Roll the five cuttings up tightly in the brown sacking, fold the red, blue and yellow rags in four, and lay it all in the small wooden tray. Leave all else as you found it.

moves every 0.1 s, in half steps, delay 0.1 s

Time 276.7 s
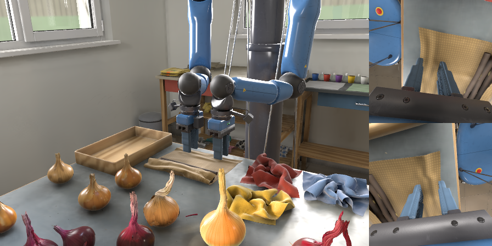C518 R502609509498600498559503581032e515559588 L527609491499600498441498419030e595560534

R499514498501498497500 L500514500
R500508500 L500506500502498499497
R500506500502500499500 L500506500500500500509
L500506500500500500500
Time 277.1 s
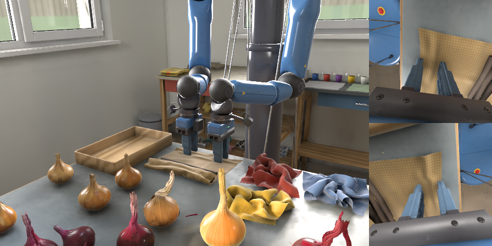C518 R502611508500600499557501582029e514558587 L527611491500600500443500418030e594559533

hold
hold
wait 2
R500506500500500500494 L500504500500500500494
hold
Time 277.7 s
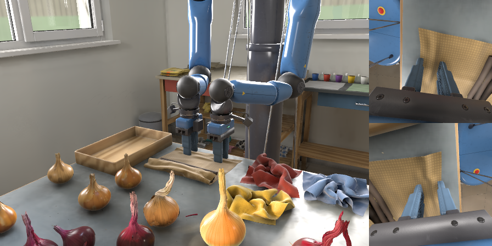C518 R502611508500600500557500582029e514558587 L526611491500600500442500418029e594560533

hold
R499506503500500500494
L502504499500500500494
R500506500500500500497
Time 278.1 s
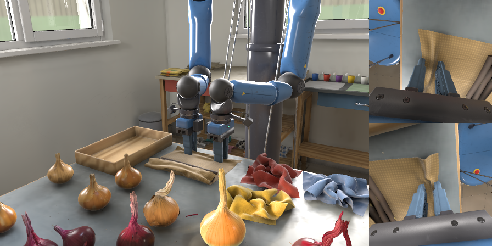C518 R502611508500600500557500582017e514558587 L526611491500600500442500418023e594560533

L500504500500500500497
hold
hold
hold
R498506501500500500495 L500504500500500500495
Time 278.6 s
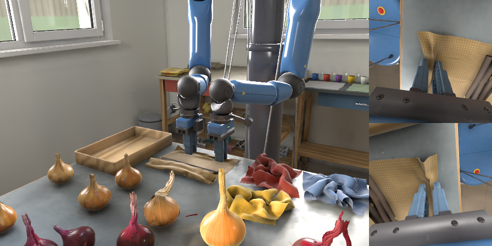C518 R502611508500600500557500582014e514558587 L527611491500600500442500418014e594560533

R498504501 L501502502
R501504502500500500497 L501502502500500500497
hold
R500504500500500500497 L502502499500500500497
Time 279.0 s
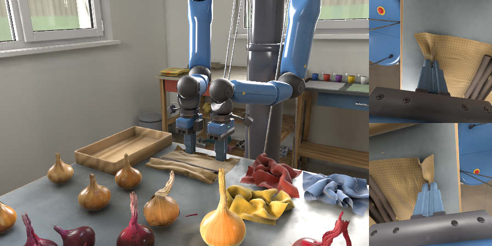C518 R502611508500600500557500582003e514558587 L527611491500600500442500418003e594560534

hold
hold
R498504501500500500504 L500502500502500499504
hold
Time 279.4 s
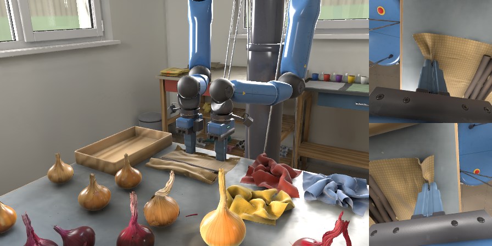C518 R502611508500600500557500582002e515558587 L527611491500600500442500418002e594560534

hold
hold
hold
hold
R502498503500502500500 L504496502498502501500
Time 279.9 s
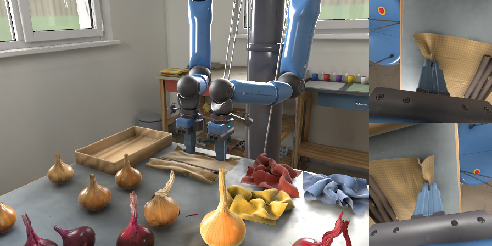C518 R502611508500600500557500582002e515558587 L527611491500600501442500418002e594560533

R504492507498502501500 L505490504
R504490507498502501500 L504488507498502501500
R505490508498502501500 L505490508498502501500
R508492509497502502500 L505494508
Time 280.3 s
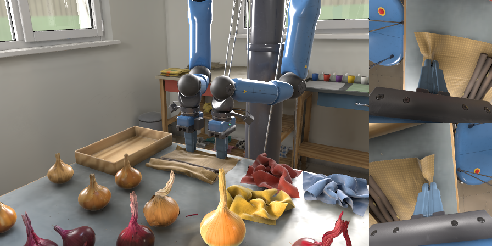C518 R502610510499600499559501581002e515559589 L527609492499600499441499419002e595560534

R509496511 L505496508497500502500
R509498511498500501500 L508498509
R510498512498500501500 L509498511498500501500
R511498514498500501500 L510498512498500501500
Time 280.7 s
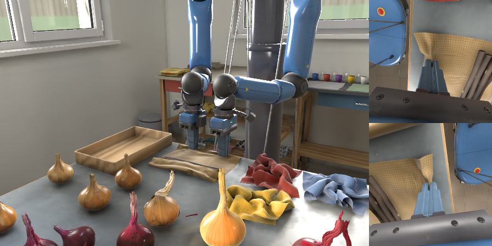C518 R504609512498600497559504581002e516559592 L529609494498600498441497419002e598560536

R511498514498500501500 L510498512497500502500
R511498514498500501500 L510498512
R511498514498500501500 L511500514498500501500
R511500514498500501500 L510498512498500501500
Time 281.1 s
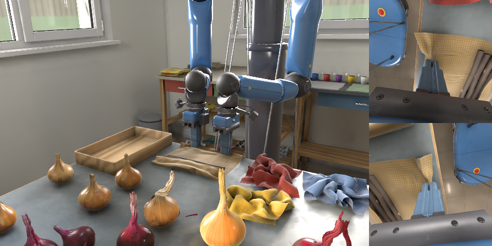C518 R507608515497600496559505581002e517560596 L531608497497600496441495419002e601560538

R510498512497500502500 L510498512498500501500
R511498514 L510498512497500502500
R511498514497500502500 L510498512497500502500
R510498512 L510498512497500502500
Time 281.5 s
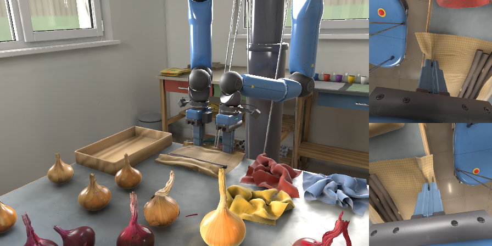C518 R509608518496600494559508581002e517560600 L534608500496600494441492419002e605560541

R511498514497500502500 L510498512
R511498514 L510498512497500502500
R510500512498500504500 L509498511
R509498511 L509498511498500504500
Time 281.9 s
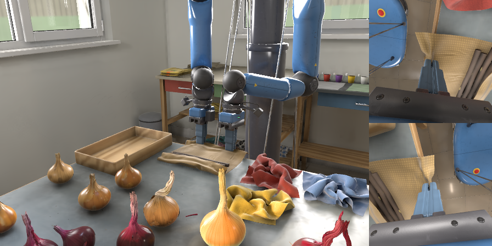C518 R512608521494599491559511580002e517560605 L536608502494599491441489420002e610560543

R508498509498500501500 L507498510
R505496508497500502500 L504496507497500502500
R503496505497500502500 L503496505497500502500
R501492502495500503500 L501492502495500503500
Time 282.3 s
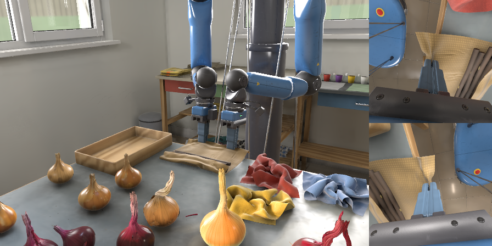C518 R513607523492599489558513580002e517560608 L537607504492599489442487420002e613560544

R499486498493500504500 L499488498493500504500
R497480495492500505500 L497482495492500505500
R496476493492500505500 L496474493492500505500
R493472493494500506500 L495470492494500506500
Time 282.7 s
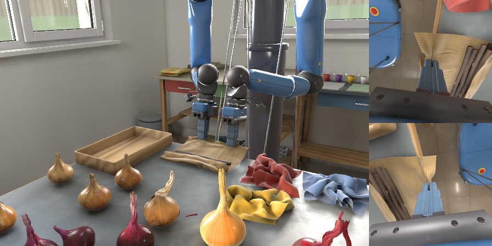C518 R513604522489598484558520579002e517560610 L537604504489598484442480421002e615559545

R493472493494500506500 L493472490494500506500
R496482493 L496484493
L497494499
hold
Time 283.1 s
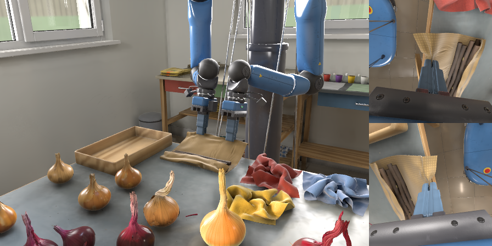C518 R512599521486597481557524578002e517560610 L536599502486597481443476422002e615559545

hold
R492486491498498501500 L495490492498498501500
R485472481497496502500 L488478482497496502500
R482470476495496503500 L484476479495496503500
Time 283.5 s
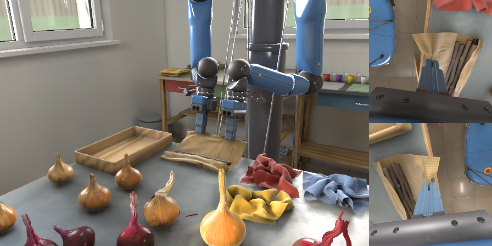C518 R510597520485597480556525579002e517560609 L535597501485597480444475421002e615559545

R482472476495496503500 L484480479495496503500
R483476478497496502500 L485482481497494502500
R483480478497496502500 L485482481497496502500
R483484478 L485486481500498500500
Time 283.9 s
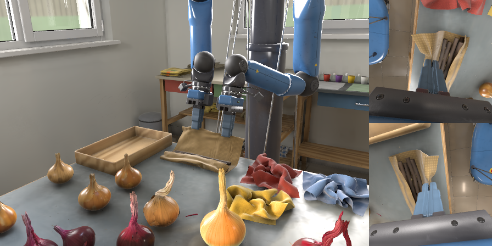C518 R507591514484596476553528580002e517560604 L531593496484596477447472420002e610560543

R483488478502498499500 L485490481503498498500
R483488478505500497500 L485490481504500495500
R483488480505500497500 L485490481
R483490480505500497500 L485492481503500498500
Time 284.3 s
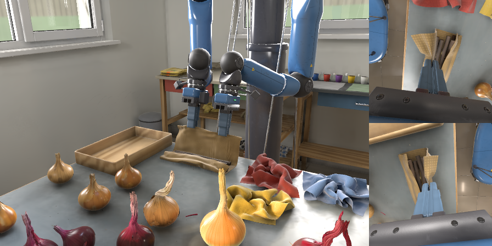C518 R503588509486596478553526581002e517560598 L528590492486597478447474419002e604560540

R485492481505500497500 L486492483505500497500
R484494479505500497500 L485492481505500497500
R484496479505500497500 L485496481505500497500
R484498479505500497500 L485500481507500496500
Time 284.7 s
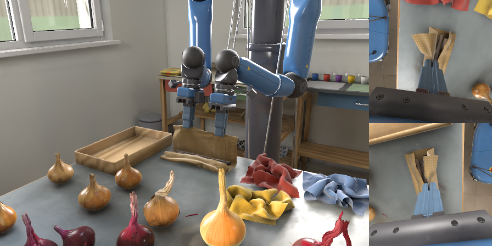C518 R499587505488598482553521582002e516559590 L525589488488598482446478418002e597560536

R483502478507500496500 L485502481507500496500
R483506478508500495500 L485504481508500495500
R483506478508500495500 L484506479508500495500
R481508479508500495500 L484508479508500495500
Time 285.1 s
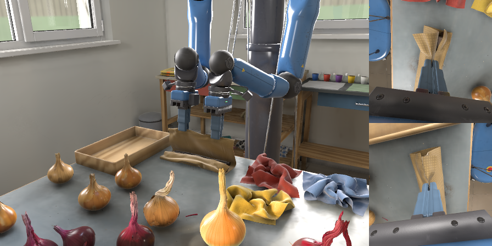C518 R496588500492599488554515583002e514557582 L521590483492599488446486417002e590559531

R484510479508500495500 L485510481508500495500
R485510481508500495500 L486510483508500495500
R486510483508500495500 L487510484508500495500
R486512483507500496500 L489510486507500496500
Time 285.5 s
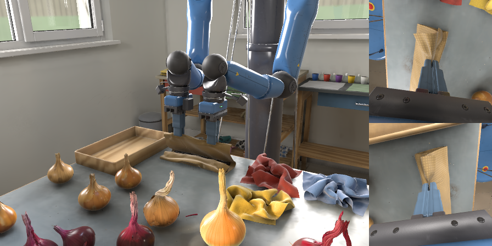C518 R492590495497600494555507584002e511555574 L518592479496600495445494417002e584557526

R487512484507500496500 L491510487507500496500
R489514486507500496500 L492512488507500496500
R489516486507500496500 L490514488507500496500
R490518488507500496500 L491518489508500495500
